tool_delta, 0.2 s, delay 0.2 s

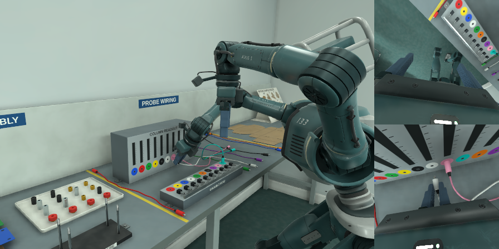R -36 397 1045, -43 83 36, 64 0 77, 13. L 112 171 722, 0 100 0, 20 0 98, 110. Base. Camera 450, 0 22 98, 100 -1 0

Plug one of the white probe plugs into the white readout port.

R500500500500500500487 B500500500
